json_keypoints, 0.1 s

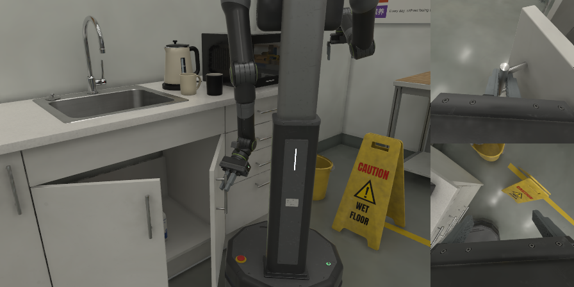R 590 -312 1055, 13 -9 -99, -5 -100 8, 110. L -142 251 646, -69 38 -62, 48 88 0, 12. Camera -1280 169 1246, 93 10 -35, 10 -100 -1
{"right": {"points": [574.4, -300.8, 1173.4, 593.2, -246.8, 1049.4, 586.6, -376.2, 1060.2]}, "left": {"points": [-59.4, 205.7, 720.5, -134.6, 265.0, 646.4, -149.9, 237.1, 646.4]}}

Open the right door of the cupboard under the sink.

{"right": {"points": [574.1, -300.6, 1173.4, 592.9, -246.8, 1049.4, 586.4, -376.2, 1060.4]}, "left": {"points": [-60.9, 205.3, 721.4, -133.5, 270.1, 647.6, -155.1, 229.7, 647.6]}}
